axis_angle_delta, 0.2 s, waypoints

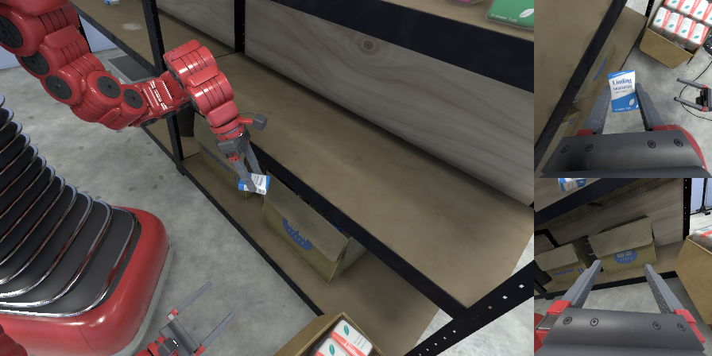R 502 -130 322, 60 80 -7, 72 -57 -39, 80. L 563 86 534, 42 -10 -90, -20 -98 1, 43. Camera 595 -418 1028, 0 72 -69, 100 7 6

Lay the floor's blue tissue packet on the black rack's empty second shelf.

right position: 0.0 0.0 0.0; rotation: -0.77 -0.62 -0.13 0.1
left position: 3.8 1.7 5.4; rotation: -0.45 -0.77 -0.45 4.4; gripper: 4.3
